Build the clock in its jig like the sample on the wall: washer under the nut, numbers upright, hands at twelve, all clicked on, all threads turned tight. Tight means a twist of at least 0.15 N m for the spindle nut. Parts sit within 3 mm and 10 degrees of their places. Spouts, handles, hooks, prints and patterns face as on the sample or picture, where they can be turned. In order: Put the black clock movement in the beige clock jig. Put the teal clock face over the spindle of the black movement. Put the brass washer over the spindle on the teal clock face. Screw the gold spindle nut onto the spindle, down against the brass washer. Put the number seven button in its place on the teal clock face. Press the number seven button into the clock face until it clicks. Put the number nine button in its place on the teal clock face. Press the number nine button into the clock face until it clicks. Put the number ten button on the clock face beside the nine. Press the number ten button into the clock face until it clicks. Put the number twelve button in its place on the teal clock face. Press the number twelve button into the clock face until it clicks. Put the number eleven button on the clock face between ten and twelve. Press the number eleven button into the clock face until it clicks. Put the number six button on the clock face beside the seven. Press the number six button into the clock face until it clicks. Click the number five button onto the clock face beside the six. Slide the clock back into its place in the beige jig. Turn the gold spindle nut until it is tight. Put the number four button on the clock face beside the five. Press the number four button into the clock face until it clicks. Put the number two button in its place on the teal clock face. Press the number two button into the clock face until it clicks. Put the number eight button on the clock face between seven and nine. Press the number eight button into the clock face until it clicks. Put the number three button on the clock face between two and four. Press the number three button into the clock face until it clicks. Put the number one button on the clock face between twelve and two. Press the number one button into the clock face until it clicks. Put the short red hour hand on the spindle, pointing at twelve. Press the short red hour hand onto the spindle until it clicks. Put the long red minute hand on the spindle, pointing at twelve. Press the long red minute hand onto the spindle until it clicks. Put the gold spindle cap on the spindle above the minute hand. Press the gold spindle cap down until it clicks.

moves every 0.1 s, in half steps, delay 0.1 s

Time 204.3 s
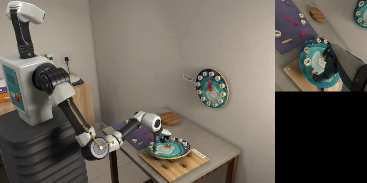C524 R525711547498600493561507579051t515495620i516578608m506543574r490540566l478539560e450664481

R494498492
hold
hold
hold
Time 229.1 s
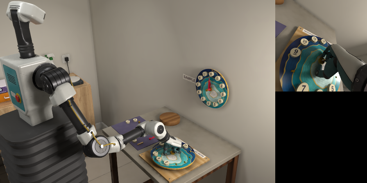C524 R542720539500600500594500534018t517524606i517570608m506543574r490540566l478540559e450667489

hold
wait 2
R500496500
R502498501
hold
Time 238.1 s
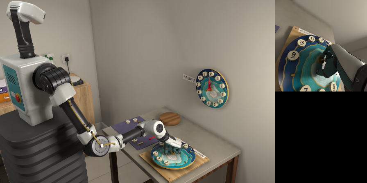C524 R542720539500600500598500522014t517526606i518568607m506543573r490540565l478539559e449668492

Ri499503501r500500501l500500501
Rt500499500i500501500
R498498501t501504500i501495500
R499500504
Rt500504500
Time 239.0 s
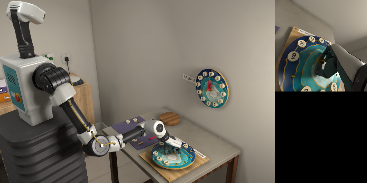C524 R543720539500600500598500522013t517526607i518564608m506543574r490540566l478539559e450668492

R496500501500520500500t501511496i502491495m500500497r500500497l501500497
R496500501500536500500t502516494i503487492
R496498501500552500500m500500497r500500497
R496498501500564500500t502515494i502486493m500500497r500500497l501501497
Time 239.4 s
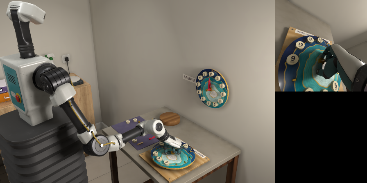C524 R542720539500600500600500505009t516528606i519563607m506543572r490540563l479539557e448669498

R496498501498568501500m500500497
R496496499498562501500i501486494m500500497r500500497
R497498497498548499500m500500497r500500497l500500498
R499498498500532500500
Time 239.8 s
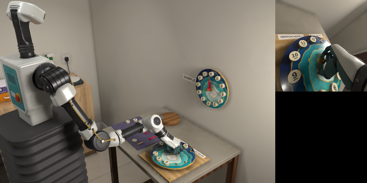C524 R542720540500600500593500463008t513530606i519562607m506543568r490540560l479540554e449670508

Rt508514493m500500497r500501497l500500498
hold
R497498495m500500497l500501499
hold
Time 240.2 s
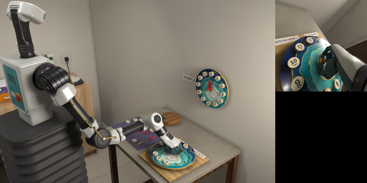C524 R542720540500600501589500455008t512530606i519562607m506544565r491541557l479540552e449669510

Rm500501498r499501499l500501499
hold
hold
Rt500507497i501493497
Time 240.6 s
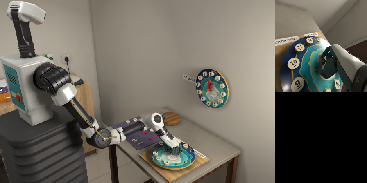C524 R542720540501600501589500454007t520531606i518561607m506545563r490542556l478541551e449669510

R495496494t499500500i500499500m500499500r501500500
R495494494t500497500i500502500
R495490494t499495501i499504500
R495484494498486499500t498490500i498510499m500500502r500499502l500499501
R496474499500470500500t496489501i498510499m500499506r499499504l500499503
R498466501500448500500t497493500m500501508l500498506
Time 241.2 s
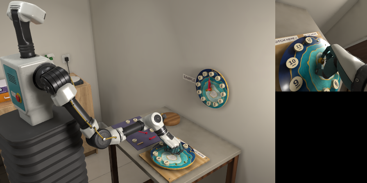C524 R542718539500600500591500459018t519523607i517569607m506544564r491541557l478541551e449670507

R499462504500436500500t498499499i499502500m500501507r500499506
R498460508500450500500t499502499i500499500m500500506
R492462519502472501500r500500504l501500502
R483472547502480501500r500500502l501500502
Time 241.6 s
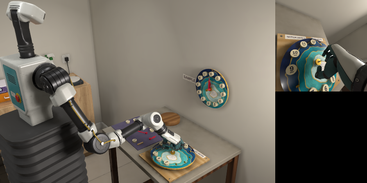C524 R542711540500600500600500492023t516520606i517573607m506543573r491540563l478539557e449669498

R472486577500476500500t500501500m500500501r500500502
R465496602500470500500l500500502
R461504616500466500500
R462510618501464498500
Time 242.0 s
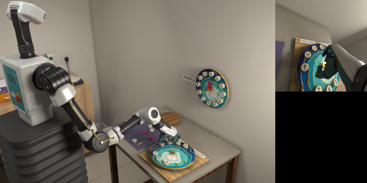C524 R536710556499600500599501510022t516521606i517572607m506543574r491540566l479539559e445671510

R460512617501464498500
R461512616500464500500
R460512617502464501500
R459514619502464501500
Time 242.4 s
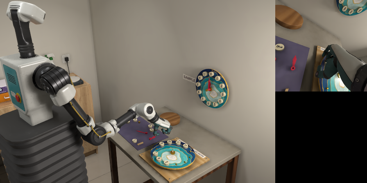C524 R529713579500600499594500535022t516521606i517572607m506543574r491540566l479539560e441670527

R458514617500464500500
R457512619501462498500
R459512615502464499500
R463510606502468501500
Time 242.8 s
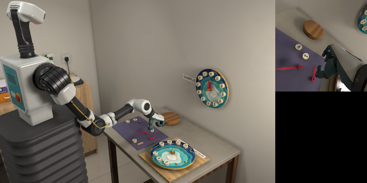C524 R521716603500600499582500557022t516521606i517572607m506543574r491540566l479539560e439666542

R467510594502470501500
R475512568500478500500
R483516541500486500500
R490510518
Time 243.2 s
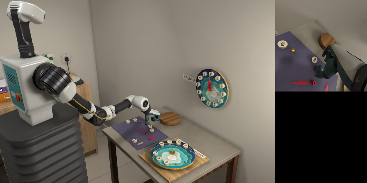C524 R516719620500600499570501571022t516521606i517572607m506543574r491540566l479539560e441659551

R496502507
hold
hold
hold
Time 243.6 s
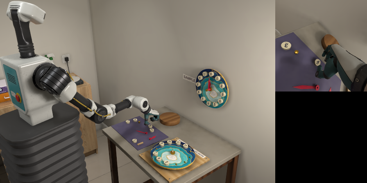C524 R515720622500600500569501573022t516521606i517572607m506543574r491540566l479539560e441659552

R496512499501500498500
R494526500
R492538498
R496532501
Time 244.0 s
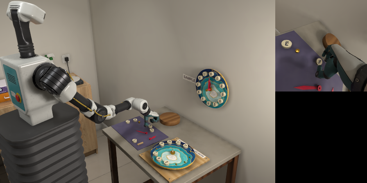C524 R515725622500600500569500573022t516521606i517572607m506543574r491540566l479539560e441658552

R498520499
hold
R498498499
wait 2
Rt501505500i501496500
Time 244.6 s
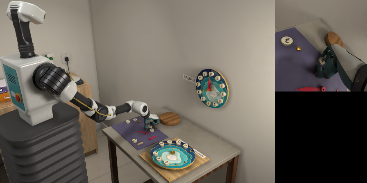C524 R515728622500600500569500573022t516521606i517572607m506543574r491540566l479539560e442658553

hold
Ri501496500
Ri500496501
Rt500501500i500496501
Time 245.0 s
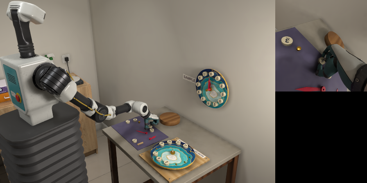C524 R515728622500600500569500573015t517526606i518568607m506543574r491540566l479539560e442658553

Rt500497500i500496500
Ri500495500
Rt500501500i500498499
Rt500508498i501495497m500500498r500501498l500500498
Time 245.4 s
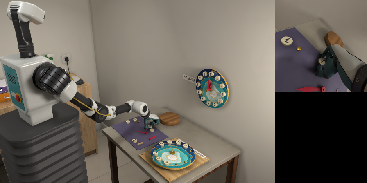C524 R515728622500600500569500573015t517524606i518564608m506543574r491540566l479539560e442658553

Rt501513496i502491495m500500497r500500497l501500497
R499488498i502490495m500500497
R499470496t501512496i502489496m500500497r500500497l501501497
R505458478m500500497r500500497
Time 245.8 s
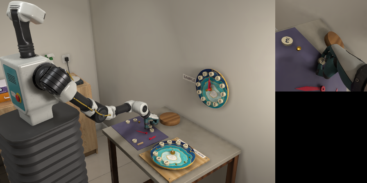C524 R515727621500600500569500573012t517527606i518564607m506543571r491540563l479539557e441659552

R511454449m500500497l500500498
R519462416500498500500i502488494m500500497r499500497l500500498
R528466394
R532472382500496500500m500500497r500501497l500501498
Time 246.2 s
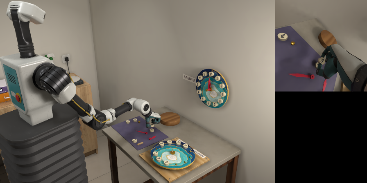C524 R519719607501600500568500573011t517528607i518564608m506543567r490540559l479540554e440666540

R532472380
R530474382m500500497r500501498l500501498
R531472384500498500500
R531472384500496500500
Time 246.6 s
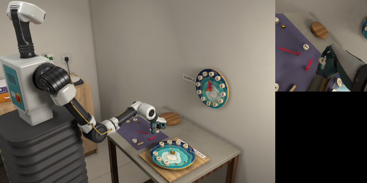C524 R526714583501600500567499574011t517528607i518564608m506543564r490541557l478541552e444671519

R532472380m500501499r500501499l500501499
R530474382
R530474380500498500500
R532478382m500501500r499502499
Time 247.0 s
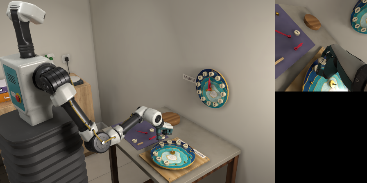C524 R532710559501600500566499575012t517528607i518564608m506544563r490542556l478542551e451667494

R532484380499498502500
R532492380499498502500
R533494378500498500500
R531498386500498500500
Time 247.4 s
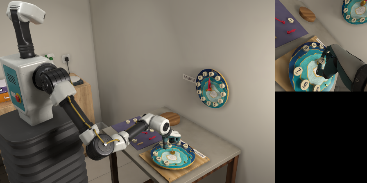C524 R539708534500600500565499576012t517528607i518564608m506545563r490543555l478542551e458653470

R528500396500498500500
R521508417500498500500
R514516446
R506518475
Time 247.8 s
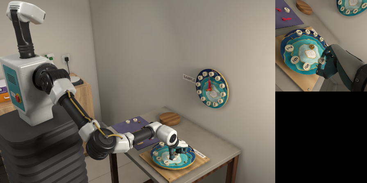C524 R544710517500600501563499577012t517528607i518564608m506545563r490543555l478542551e462641459

R502510492
hold
hold
hold
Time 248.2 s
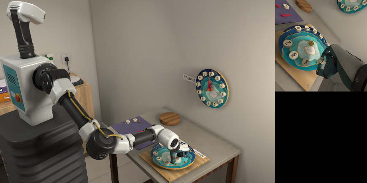C524 R544712516500600501563499577012t517528607i518564608m506545563r490543555l478542551e461642459

hold
R497510503500502500500
R496522505500506500500
R496530505
R499528504
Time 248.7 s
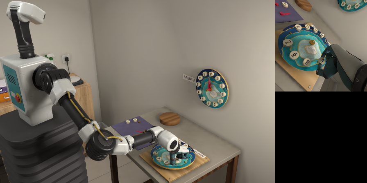C524 R544716516500600501565499576012t517528607i518564608m506545563r490543555l478542551e460646462

R499520502
R498514499
hold
hold
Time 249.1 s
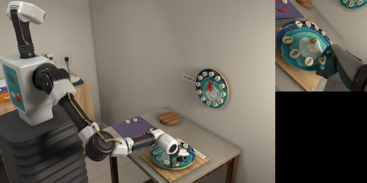C524 R544720516500600501565499576012t517528607i518564608m506545563r490543555l478542551e459649464

hold
Rt501508496i501491496
R498494501t500503499i500497499
R498492501t500499500i500501500
R498488501t499496500i500503500
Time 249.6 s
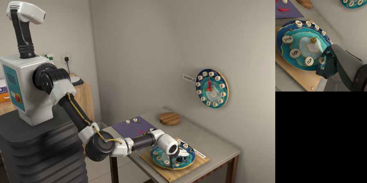C524 R544719516500600501565499576012t518528607i518565608m506545563r490543555l478542551e459648464

R499484502t499494500i500505500
R499480504t499492501i499508499m500499505r500498504l501498503
R502482507t500496500i499506500m500498507l500499503
R507486512i499503500m500498508r500498507l501498506
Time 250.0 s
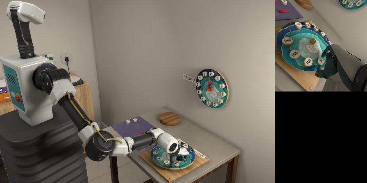C524 R544717517500600501565499576022t517520607i517572608m506544565r490542557l478541552e460647463

R514492521t500501499m500500506r500500504l500499503
R519496527498500499500m500501504r500500503l500500502
R514500521r500500502l500500502
R509502513r500500502
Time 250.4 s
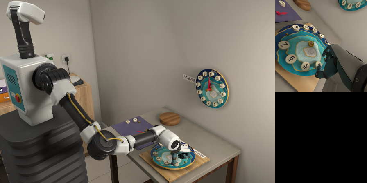C524 R547716520500600500565500576023t517520607i517573608m506544573r490541562l478540556e461650469

R501510504m500500501r500500502
R499518502r500500502l501500501
R498524501l501500501
R496530501t500500501r500499501
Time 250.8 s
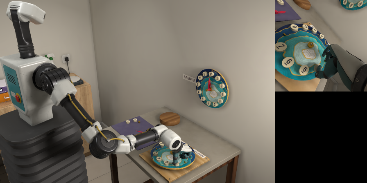C524 R548717521501600500565500576022t517521605i517573608m506544574r490541565l478540558e462652472

R496532501r500499501
hold
Rt501499503
hold
